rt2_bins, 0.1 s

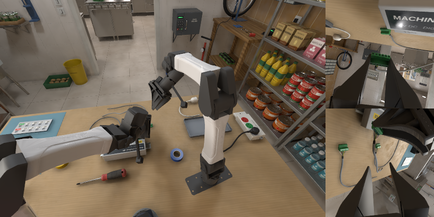R 374 -178 176, 3 71 -70, -41 65 64, 33. L 328 -107 94, 67 -48 -57, 55 83 -5, 30. Camera -84 -30 648, 66 -26 -70, -37 -93 0

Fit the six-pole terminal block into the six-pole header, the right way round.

0 123 138 127 131 128 136 144 130 135 135 121 116 123 188
